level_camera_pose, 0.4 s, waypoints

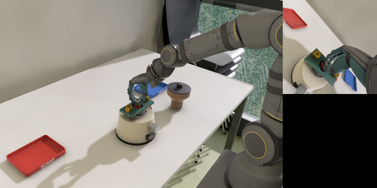R 14 457 745, -2 100 0, -81 -1 59, 14, tips 12 25 104, 21 50 105, 6 54 104. Base. Camera 1334, 3 50 87, 100 -6 0
R504614436498600500419499559014t500500500i500500500m500500500 B500500500

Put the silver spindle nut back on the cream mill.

R503615437499600501455499589000t504518494i497489496m500491496
